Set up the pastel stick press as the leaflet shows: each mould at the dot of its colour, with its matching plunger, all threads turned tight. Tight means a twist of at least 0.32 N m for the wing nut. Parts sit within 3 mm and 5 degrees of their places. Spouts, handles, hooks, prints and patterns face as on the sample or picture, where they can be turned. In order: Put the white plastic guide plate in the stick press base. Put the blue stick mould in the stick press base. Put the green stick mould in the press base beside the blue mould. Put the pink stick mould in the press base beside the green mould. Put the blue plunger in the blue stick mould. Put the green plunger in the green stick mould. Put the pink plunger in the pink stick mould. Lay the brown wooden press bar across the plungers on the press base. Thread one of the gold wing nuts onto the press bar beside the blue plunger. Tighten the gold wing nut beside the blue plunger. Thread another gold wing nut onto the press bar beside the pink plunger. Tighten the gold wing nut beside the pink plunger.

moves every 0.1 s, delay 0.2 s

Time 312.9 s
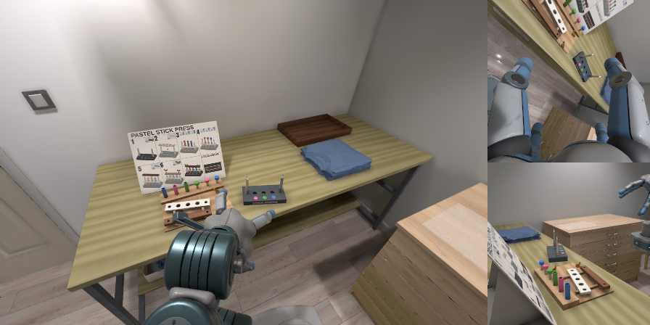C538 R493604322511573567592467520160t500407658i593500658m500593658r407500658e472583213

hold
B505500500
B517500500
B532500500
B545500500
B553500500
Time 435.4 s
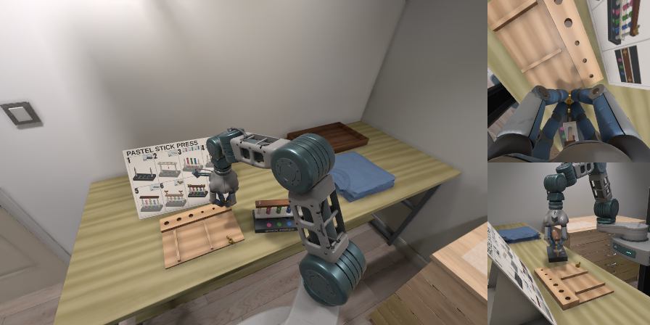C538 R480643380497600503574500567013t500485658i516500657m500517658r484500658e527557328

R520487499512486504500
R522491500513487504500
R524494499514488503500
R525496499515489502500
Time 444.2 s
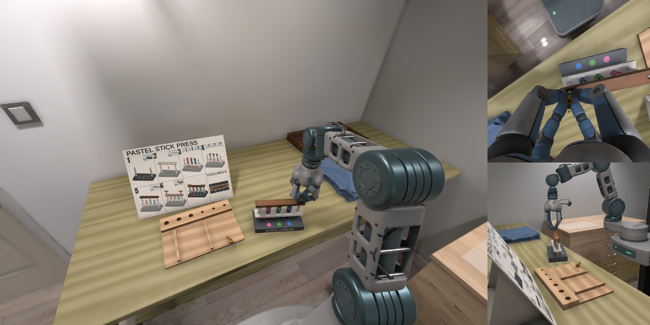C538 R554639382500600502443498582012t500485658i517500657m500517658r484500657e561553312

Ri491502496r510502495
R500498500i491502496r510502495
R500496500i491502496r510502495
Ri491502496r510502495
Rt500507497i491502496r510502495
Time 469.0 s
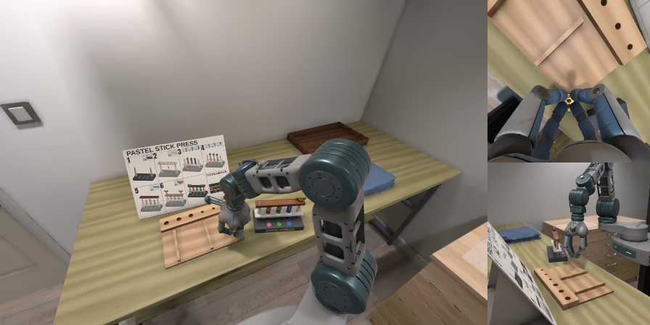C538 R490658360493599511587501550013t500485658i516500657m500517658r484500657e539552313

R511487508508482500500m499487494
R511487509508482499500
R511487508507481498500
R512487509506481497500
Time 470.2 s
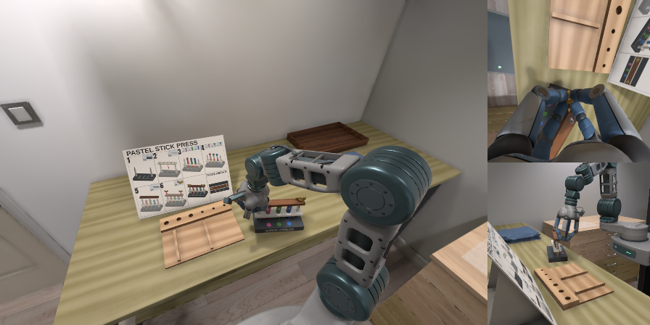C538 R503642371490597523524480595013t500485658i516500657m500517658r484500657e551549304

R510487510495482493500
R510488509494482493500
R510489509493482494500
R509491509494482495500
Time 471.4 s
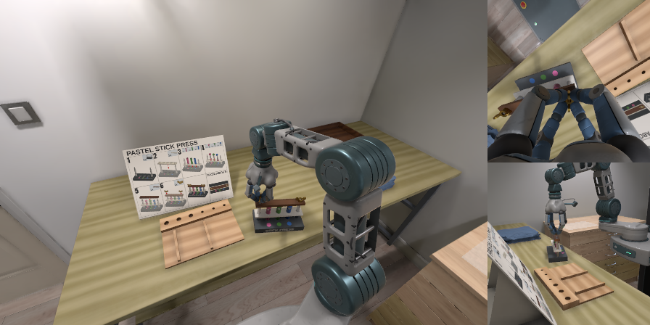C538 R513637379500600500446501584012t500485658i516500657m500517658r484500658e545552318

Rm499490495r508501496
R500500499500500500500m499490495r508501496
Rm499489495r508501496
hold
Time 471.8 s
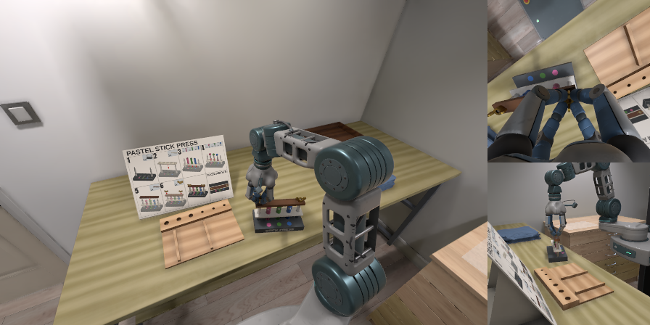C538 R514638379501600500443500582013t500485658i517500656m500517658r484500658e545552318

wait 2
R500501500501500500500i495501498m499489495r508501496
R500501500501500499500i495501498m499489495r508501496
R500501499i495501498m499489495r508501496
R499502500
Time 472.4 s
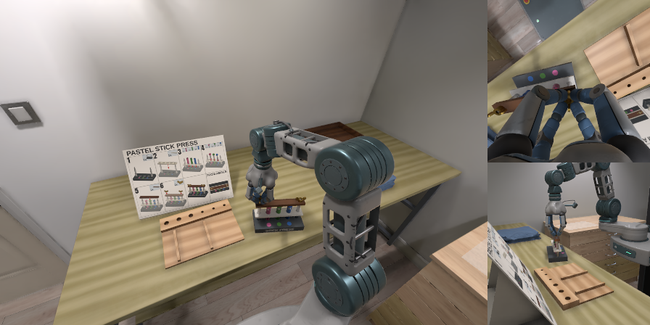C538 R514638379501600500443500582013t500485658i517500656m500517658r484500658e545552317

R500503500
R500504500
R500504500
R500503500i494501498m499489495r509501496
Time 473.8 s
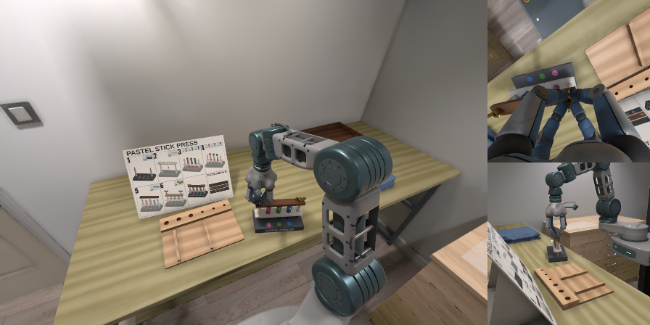C538 R513640379501600501443500582012t500485657i516500657m500517658r484500657e545552318

R500501500500525500500i491501496m498487494r511501495
R500501500501538501500i491501496m498486494r511501495
R500501500501548501500i492501496m498486494r511501495
R500500500501553500500i492501496m498486493r511501495
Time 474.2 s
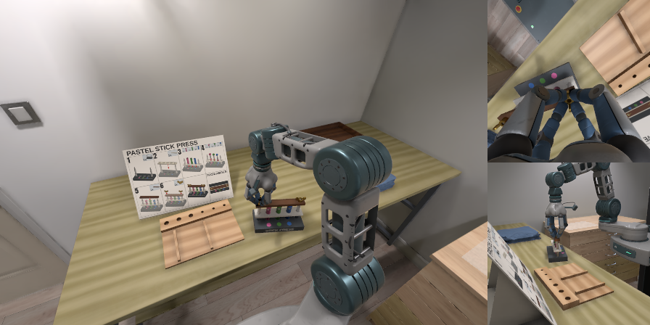C538 R513640379501600501472499596012t500485657i516500657m500517658r484500657e545552318

R499501501500554500500i492501496m498486493r511501495
R499501501500553501500i491501496m498486493r511501495
R500501501501551501500i492501496m498486493r511501494
R500501500501544500500i492501496m498486493r511501494
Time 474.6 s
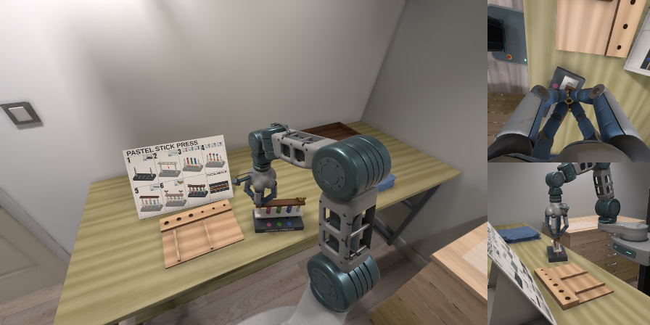C538 R513640379501600500546499589012t500485657i516500657m500516658r484500658e544551318

R500501500501535500500i492501496m498487493r511501494
R500501501500520500500i492501496m498486493r511501495
Rt500507497i492501496m498486493r511501495
Ri492501496m498486493r511501495
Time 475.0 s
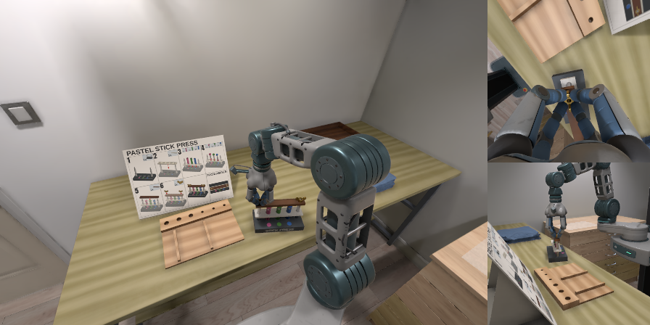C538 R513640379501600501582498557012t500485657i516500657m500516658r484500657e543551317

Ri492501496m498486493r511501494
Ri492501496m498486493r511501494
Rt500504498i496501498m499493496r506501497
R500501501500500501500t500501500i501500500m500501500r500500501
Rt500498500i502500500m500502500r498500500
Rt500496500i504500500m500504500r496500500
R501501501500499501500t500489499i511500500m500510499r490500499
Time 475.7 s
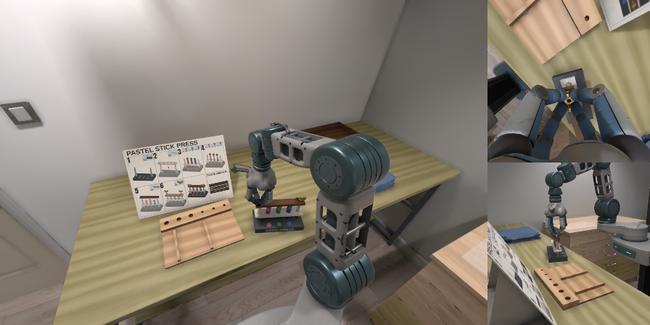C538 R513640379501600500584499554014t500484658i517500657m500518658r483500658e543551318

R501500501t500477499i520500500m500521499r478500499
R502499501t500481500i516500501m500517500r482500500
R502499501t500490500m500511500r489500500
R503499502m500503500
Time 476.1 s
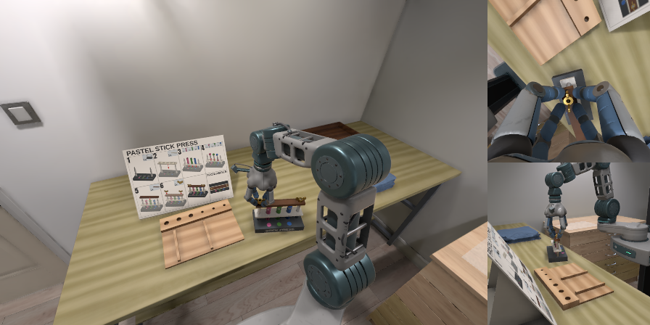C538 R513640379500600500584500555034t500473657i526500657m500526658r474500657e543551318

R503499502i501500500
R503499502
R502499501
R503499501
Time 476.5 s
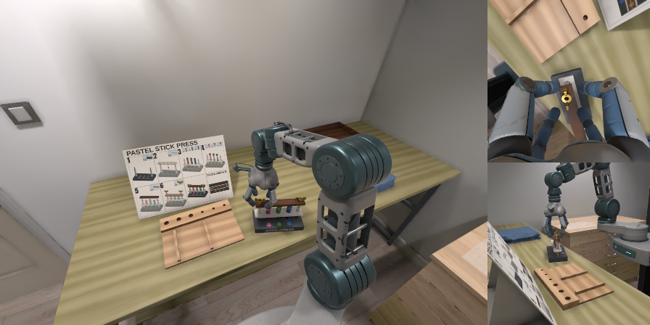C538 R515640380500600500584500555054t500463657i536500658m500537658r463500657e544551318

R503499502
R503499502
R502499502
R501499505500498500500
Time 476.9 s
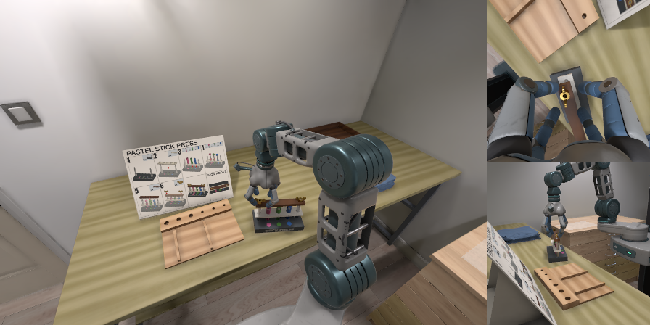C538 R516640380500600500584500555054t500463657i536500658m500537658r463500657e544551318

R497500511500495500500
R498501518500492500500
R503500523500491500500
R511500521500491500500t500501500
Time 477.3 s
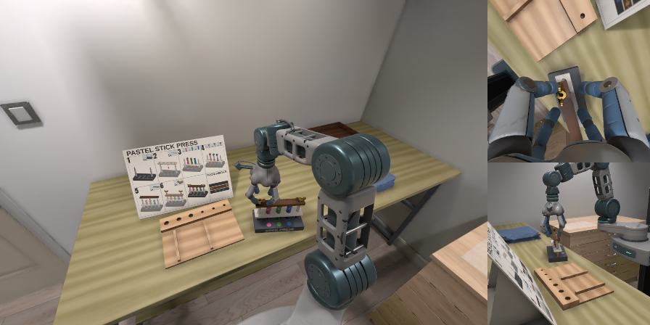C538 R516639383500600500582500558054t500463657i536500658m500537658r463500657e543551320

R518500514500491500500
R522500503500492500500t500504500
R520500491501492500500t500505499
R512500482501491500500
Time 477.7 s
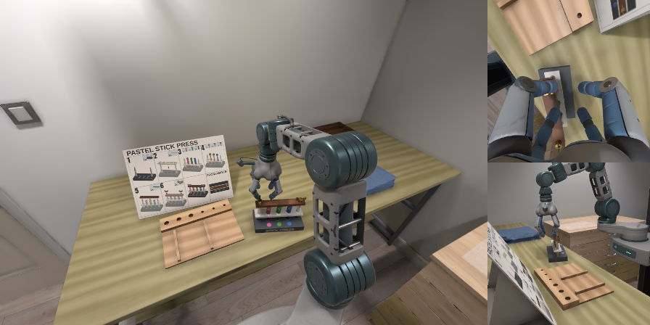C538 R521639390500600499572501569057t500460658i536500658m500537658r463500657e544553325

R502501477500490499500t500503499
R489501479499490499500
R479501486499491500500t500498501
R475500497500491500500t500496501
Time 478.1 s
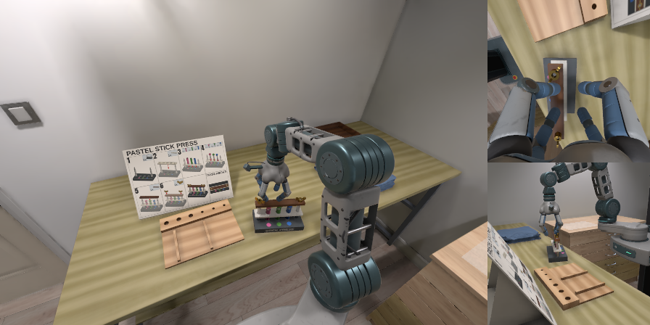C538 R524640384500600500563500578050t500468656i536500658m500537658r463500657e546551318

R474500508500491500500t500495502
R480500518500491500500t500495501
R489501525500491500500t500495501
R501501525501492500500
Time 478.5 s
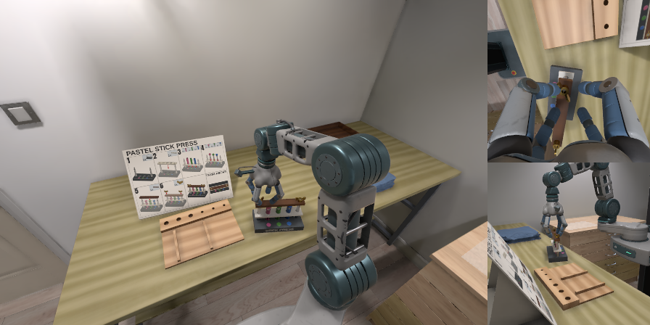C538 R514640383500600500552500586052t500465657i536500658m500537658r463500657e542552322

R512500521501492500500
R519500511501492500500t500503500
R522500500500491500500t500505499
R521501488500491500500t500505499
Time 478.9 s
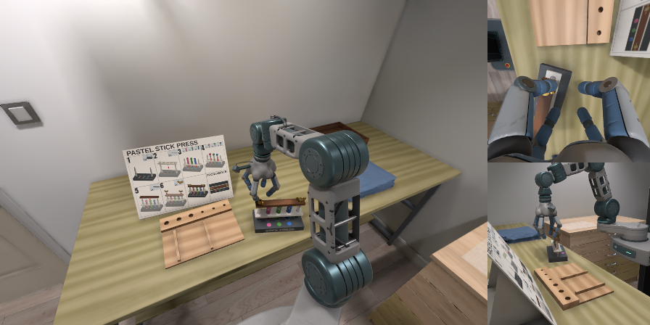C538 R516640392500600500540500592059t500458659i536500658m500537658r463500657e541554328

R512500480500491500500t500503499
R499501476500491500500
R486501479500491500500
R478500487500490500500e497501496
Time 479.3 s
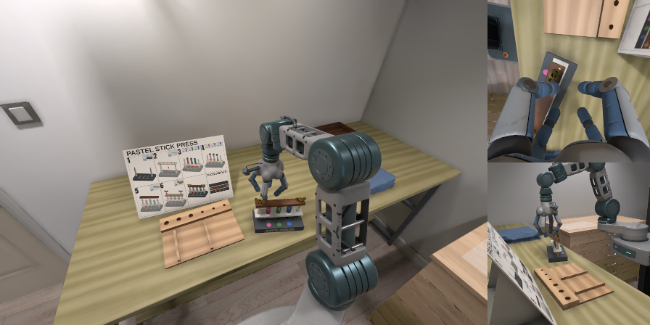C538 R521640387500600500528500596051t500466657i536500658m500537658r463500657e545552321

R473500498499490500500t500497501
R476500508499491500500t500496501
R480500518500491500500
R490500524501492500500
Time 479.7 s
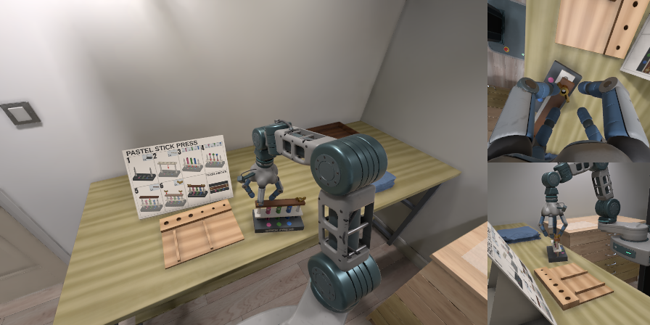C538 R513640383500600500515500599052t500465657i536500658m500537658r463500657e541553323

R503500524501492500500
R513501518500492500500
R520501509500491500500t500505499
R523501497500491500500
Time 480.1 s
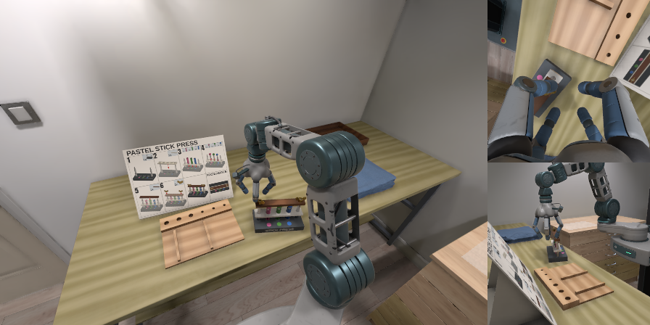C538 R510640392500600500502500600058t500459658i536500658m500537658r463500657e539555329

R519500486501491500500t500504499
R509500478500491500500
R497500475500491500500t500498501
R485501480500491500500
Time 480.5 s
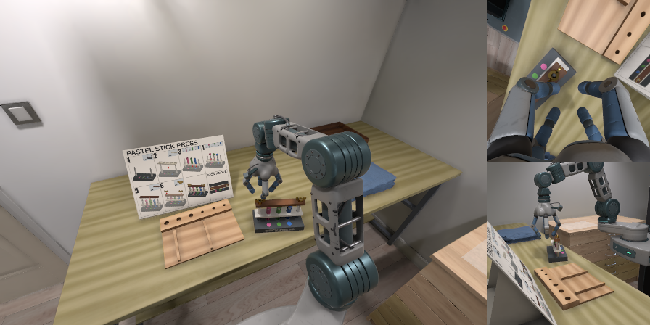C538 R517640390500600500489500599051t500467656i536500658m500537658r463500657e543554324

R476501488500491500500t500496501
R473501498499491500500t500496501
R475500509500491500500t500496501
R482500518500491500500t500498501
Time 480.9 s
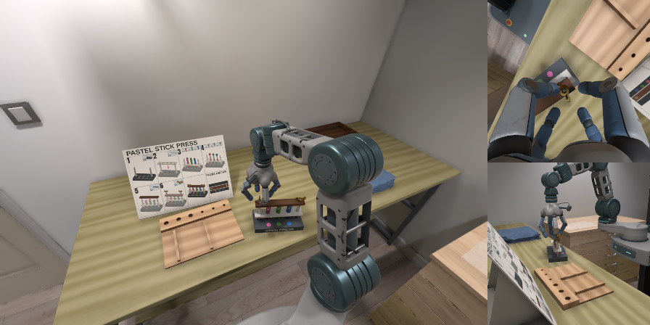C538 R511640383500600500476500597052t500465657i536500658m500537658r463500657e541553322

R493500523500491500500
R505500522500491501500
R515500517501492501500t500505499
R524501507501492500500t500505498
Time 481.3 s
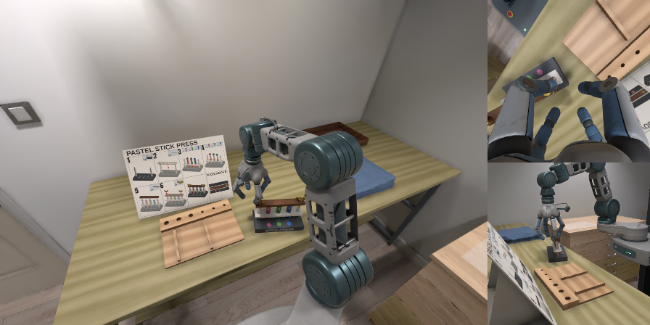C538 R506640389501600499463501593059t500459659i536500658m500537658r463500657e537555329

R523500495501491500500
R516500484500490500500
R507500476500491500500
R496501476500491500500t500497501
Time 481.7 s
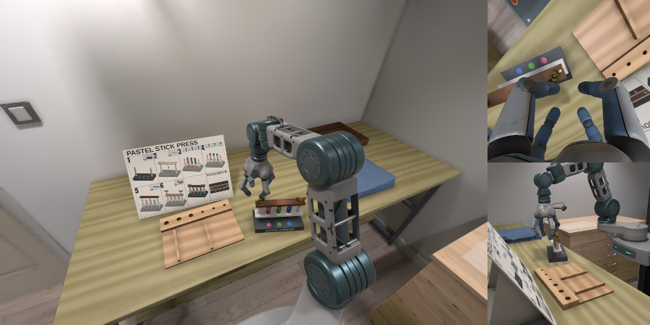C538 R513640390500600500452500588051t500466656i536500658m500537658r463500657e541554326

R487501482500491500500
R488501489500493500500t500496502
R495500493
R502500495500499500500t500497501
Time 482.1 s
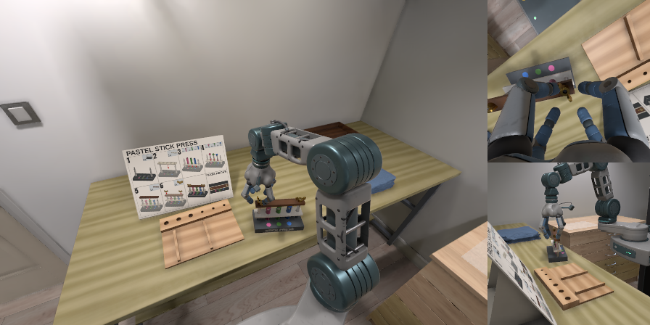C538 R511641382500600500441500581052t500465657i536500658m500537658r463500657e542552321

R507501496
R508502496t500500499
R507501497t500501499
R505501498
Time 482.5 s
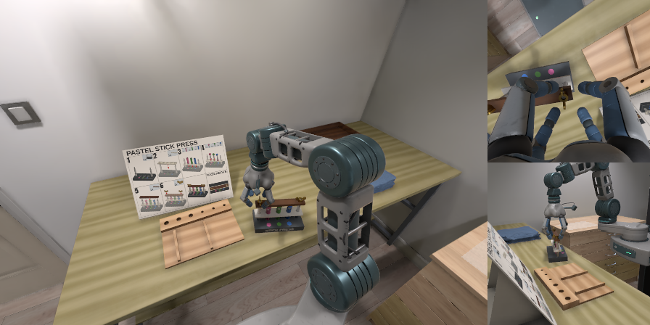C538 R512641380500600500439500579055t500462658i536500658m500537658r463500657e543552319

Rt500501500
hold
hold
Rt500511500i488500500m500488500r512500500
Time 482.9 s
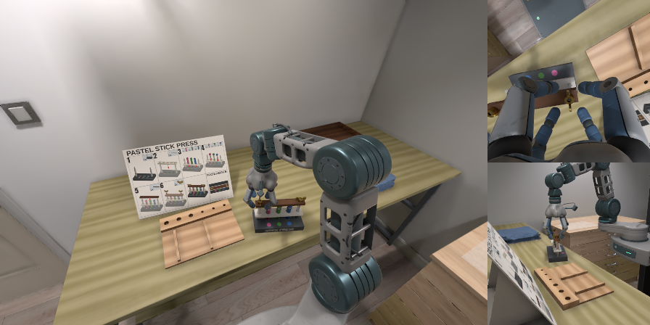C538 R514641379500600500439500580054t500463657i536500658m500537658r463500657e544552318

Rt500512500
Rt500512500i488500500m500487500r512500500
Rt500512500i487500500m500487500r512500500
Rt500502499i496500498m500495498r504500498
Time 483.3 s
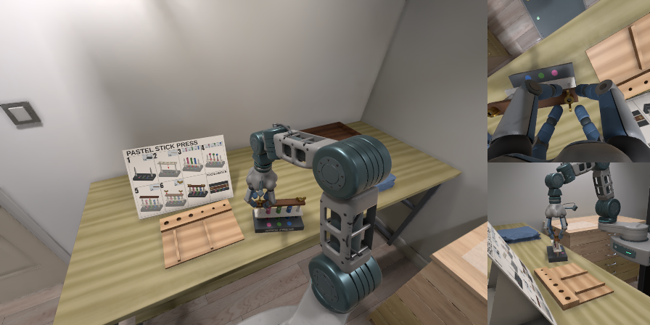C538 R514641379500600500439500580032t500474657i526500658m500526658r474500658e544552318

Rt500510496i484500493m500484493r516500493
Rt500505500i495500500m500495500r505500500
Rt500502501i503500501m500502501r501500501
Rt500500499i497500499m500497499r501500500
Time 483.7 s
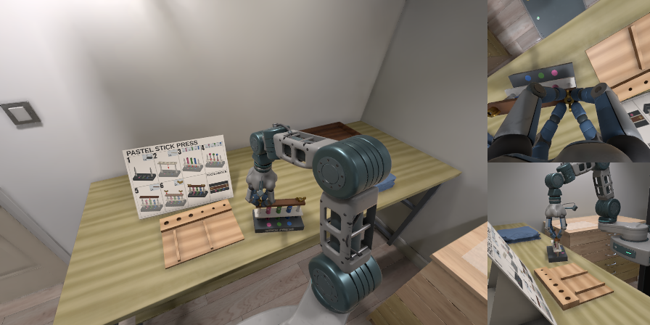C538 R514641379500600500439500579015t500483656i517500656m500517656r485500655e544552318

Rt500509493i482500489m500481488r515500490
Rt500518488i470500480m500469479r527500481
Rt500516490i472500482r525500483
R500499500500504500500t500517490i471500480m500470479r526500482
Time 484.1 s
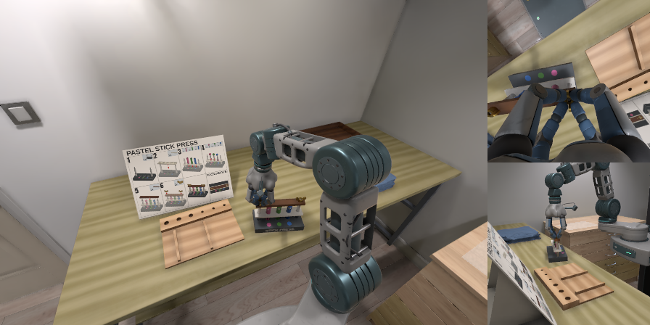C538 R514641379500600500439500579012t500484655i516500655m500516656r486500654e544552318

R500500500500512500500t500514492i476500484m500473481r519500487
R500500500500521500500i478500486r519500488
R500500500500529500500t500513493m500476484r517500489
R500500501500535500500t500512493i483500489m500478485r516500490e501501501
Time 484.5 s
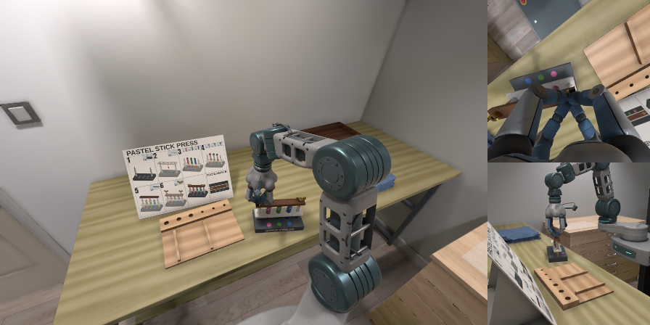C538 R513641379500600500453500588009t500486654i510500652m500514655r490500652e544552318

R500501501500537500500t500511494i484500490m500479486r514500491
R500501501500537500500t500513493i481500488m500476484r517500489
R500500501500536500500t500515491i478500485m500473481r520500486
R499500501501530499500t500516490i477500484m500471480r522500485
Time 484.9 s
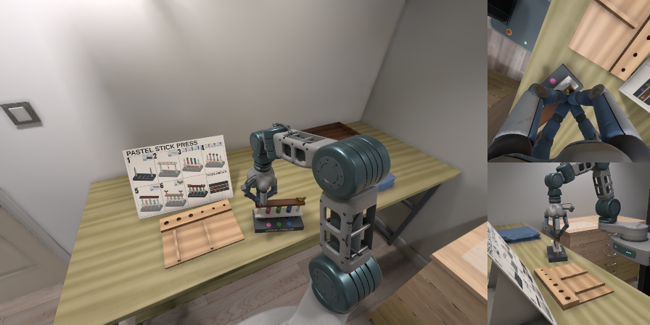C538 R513641379500600500496500600010t500486654i511500652m500514655r490500652e544552319

R499500501501523499500
R499500501500519500500
R499500501500517500500
R499500501501517500500
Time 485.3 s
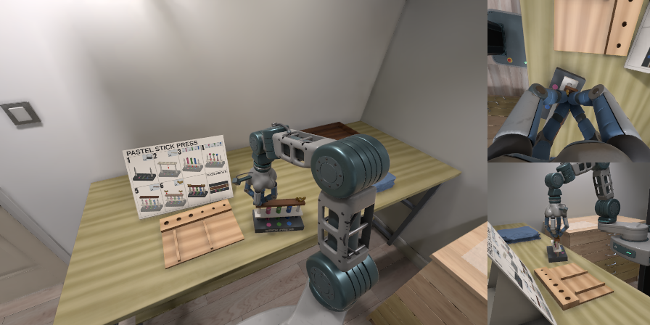C538 R513641379500600500535500594009t500486654i510500652m500514655r490500652e544551319

R499500501501517500500
R499500501500517500500
R499500501500517500500
R499500501500514500500
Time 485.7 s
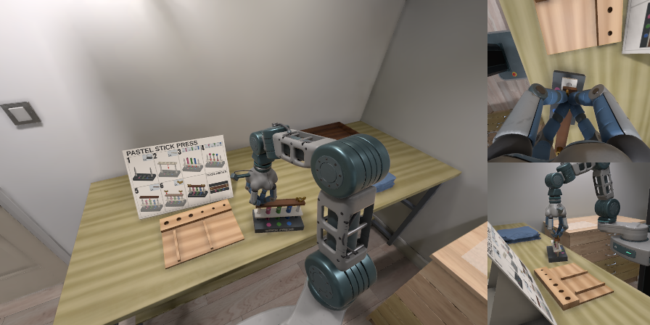C538 R513641379500600500559500581009t500486654i510500652m500514655r490500652e543551319

R499500501500510500500
R499500501500508500500
R499500501501507500500
R499500501501506500500
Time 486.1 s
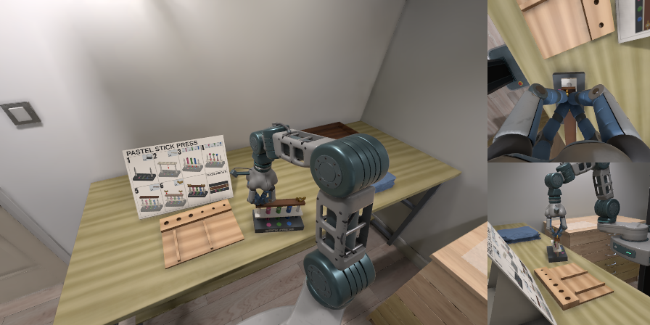C538 R513641379500600499571500571009t500486654i510500652m500514655r490500652e543551318

R499500501500506500500
R499500501500506500500
hold
hold
